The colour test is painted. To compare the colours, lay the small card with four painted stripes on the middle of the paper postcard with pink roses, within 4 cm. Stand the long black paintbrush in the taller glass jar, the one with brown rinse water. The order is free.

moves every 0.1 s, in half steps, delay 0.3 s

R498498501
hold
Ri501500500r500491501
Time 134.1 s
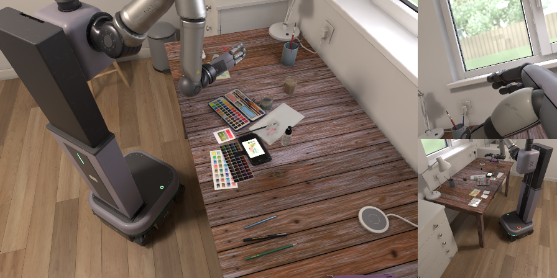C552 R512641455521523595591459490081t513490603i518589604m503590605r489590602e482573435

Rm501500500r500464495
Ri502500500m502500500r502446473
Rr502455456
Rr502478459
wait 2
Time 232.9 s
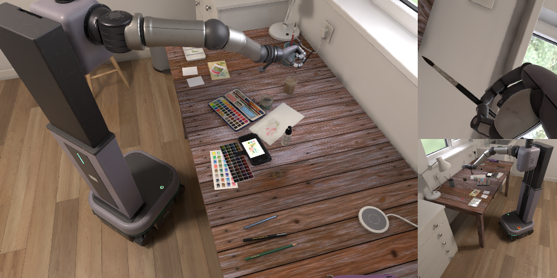C552 R593679489582541459554471579000t515530590i516544592m506538554r492536548e499621448

hold
R497498500497498500500
hold
R497498500
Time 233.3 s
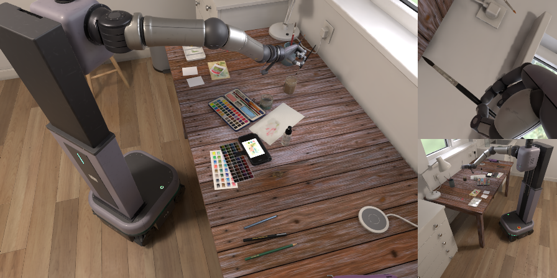C552 R594679490586536464544483588000t515530590i516544592m506538554r492536548e499620448

hold
R497500500
R494512505
R489528509
R486540512
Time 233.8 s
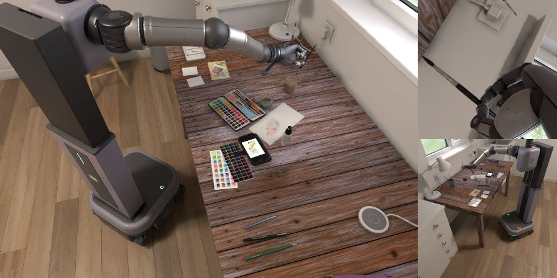C552 R594679490586536464543484589000t515530590i516544592m506538554r492536548e499620448

R486548512
R488550510
R489552509
R490552506
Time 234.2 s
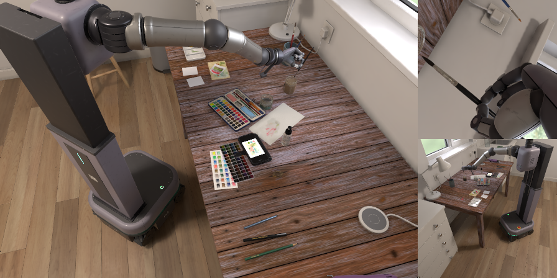C552 R593684492586536464543485589000t515530590i516544592m506538554r492536548e499623450

R491552505
R491550505
R494544505
R494530502
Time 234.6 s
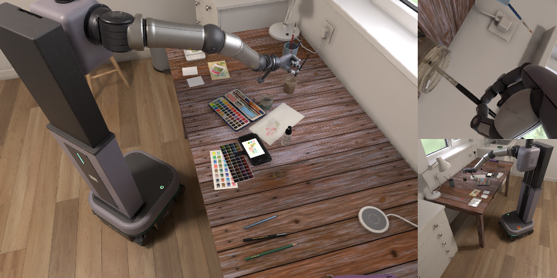C552 R592692493586536464543484589000t515530590i516544592m506538554r492536548e497629455

hold
hold
Ri500496498
hold
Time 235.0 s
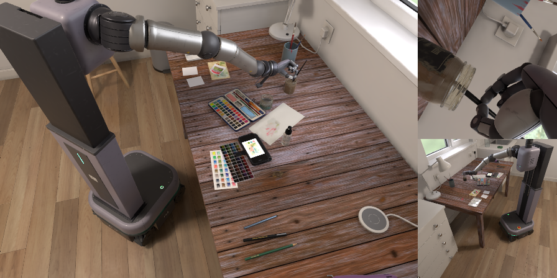C552 R591699494586536464543484589000t515530590i516544592m506538554r492536548e493637459

hold
hold
hold
R497496500
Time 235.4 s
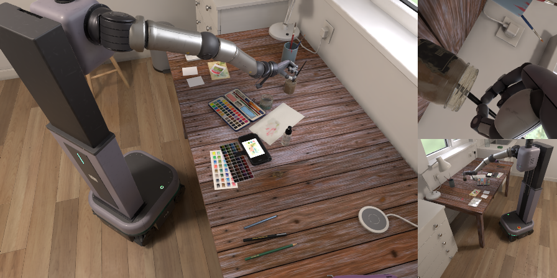C552 R591700494586536464543484589000t514530590i516544592m506538554r492536548e493638460

hold
R497496500
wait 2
R496496501t500502499i500498499
R494496502t500501500i500499500
R493496501t500498500i500502500
R493494501t500497500i500503500
R493494501t500495500i499504500
R491494502t499491501i498512500m500499503r500499503
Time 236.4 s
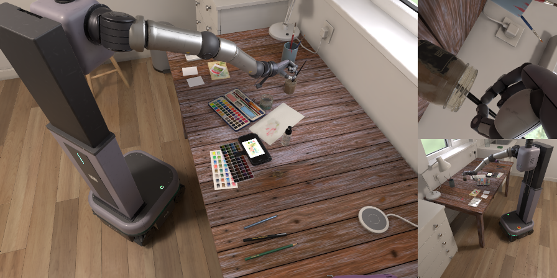C552 R591700494586536464543484589000t514530590i516544592m506538554r492536548e493638459

R484492506t499484500i498519499m500500505r500499504
R472486510t499488501i498517499r500498505e514472480
R455476517m500500505r500499504
R437468524t500498500r500499503
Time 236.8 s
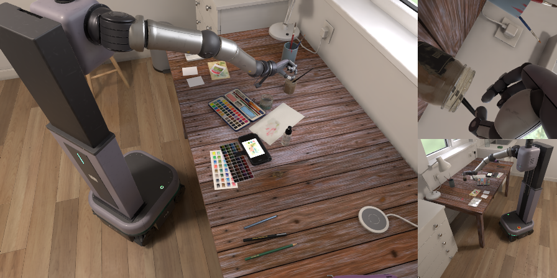C552 R590699494586536464543484589006t514525591i515549592m506537555r492536549e494636459

R428458529t500499499r500500502
R425454529
R435454526m500500501
R447460521
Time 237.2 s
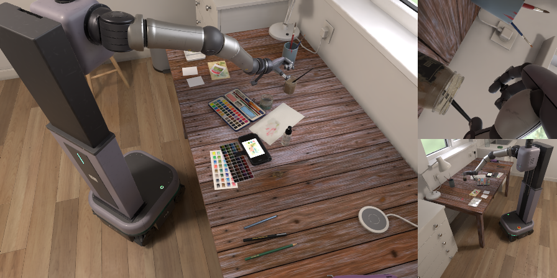C552 R584697496586536464543484589025t513514591i513566591m506537561r492534554e497630455

R466472513
hold
R491492502
hold
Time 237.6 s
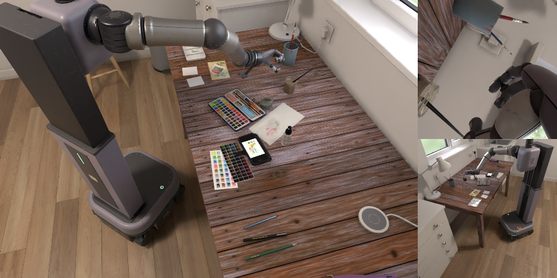C552 R574690501586536464543484589026t513513590i513566591m506537562r492534555e499622451

hold
hold
hold
hold
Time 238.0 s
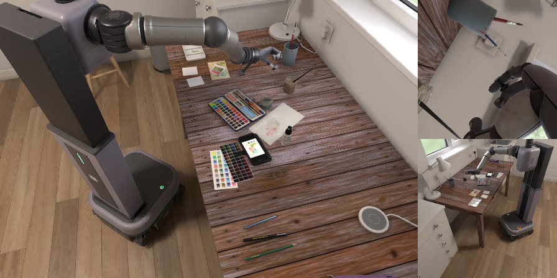C552 R572688502586536464543484589026t513513590i513566591m506537562r492534555e499620450

hold
hold
hold
hold
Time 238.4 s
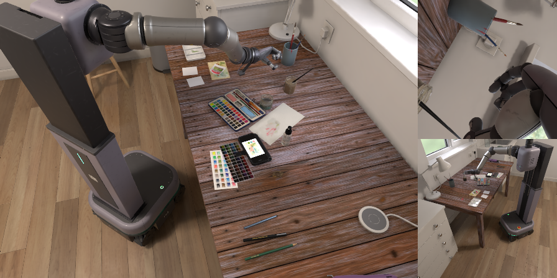C552 R572688502586536464543484589026t513513590i513566591m506537562r492534555e499620450

hold
hold
hold
hold
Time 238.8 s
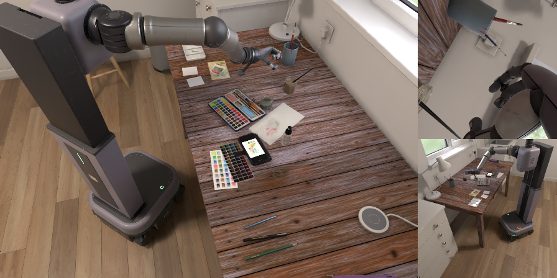C552 R572688502586536464543484589026t513513590i513566591m506537562r492534555e499620450

done
